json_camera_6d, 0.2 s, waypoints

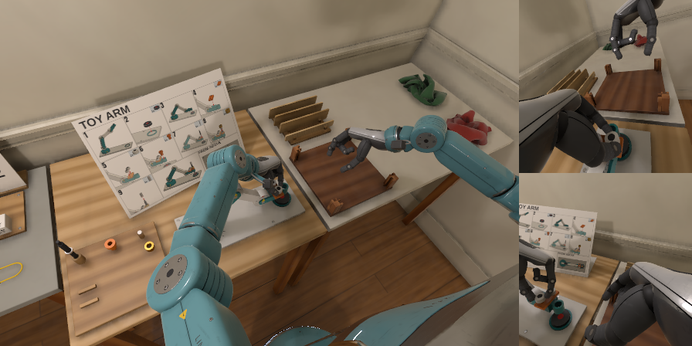R 213 -36 773, -57 67 48, -46 -74 50, 29, tips 15 16 124, 15 77 125, 7 44 74. L 51 40 788, 32 69 65, -43 72 -55, 8, tips 16 -31 124, 16 -62 125, 7 -45 62. Base. Camera 771, 7 -59 -81
{"right": {"position": [0.213, -0.036, 0.773], "rotation": [-0.685, -0.064, -0.726, -0.457, -0.738, 0.496], "gripper": 0.029, "thumb": [0.015, 0.016, 0.124], "index": [0.015, 0.077, 0.125], "middle": [0.007, 0.044, 0.074]}, "left": {"position": [0.051, 0.040, 0.788], "rotation": [0.847, 0.102, -0.522, -0.427, 0.715, -0.553], "gripper": 0.008, "thumb": [0.016, -0.031, 0.124], "index": [0.016, -0.062, 0.125], "middle": [0.007, -0.045, 0.062]}, "base": [0.000, 0.000, 0.000]}

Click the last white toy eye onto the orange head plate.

{"right": {"position": [0.213, -0.036, 0.773], "rotation": [-0.685, -0.064, -0.726, -0.457, -0.738, 0.497], "gripper": 0.029, "thumb": [0.015, 0.016, 0.124], "index": [0.015, 0.077, 0.125], "middle": [0.007, 0.044, 0.074]}, "left": {"position": [0.050, 0.042, 0.792], "rotation": [0.847, 0.101, -0.521, -0.426, 0.715, -0.554], "gripper": 0.000, "thumb": [0.017, -0.043, 0.120], "index": [0.017, -0.051, 0.121], "middle": [0.007, -0.045, 0.062]}, "base": [0.000, 0.000, 0.000]}
